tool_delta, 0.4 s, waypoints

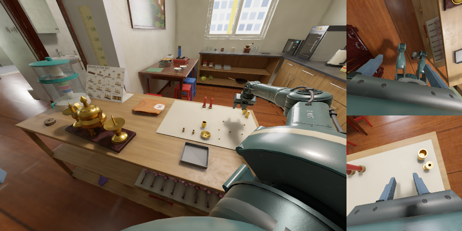R 450 424 675, 14 88 45, 95 0 -30, 46. L -299 163 44, 0 100 0, 80 0 60, 110. Base. Head -37 36. Camera 518, 0 59 81, 100 0 0

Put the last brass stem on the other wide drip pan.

R500500500 L500500500 B465457500 E501500
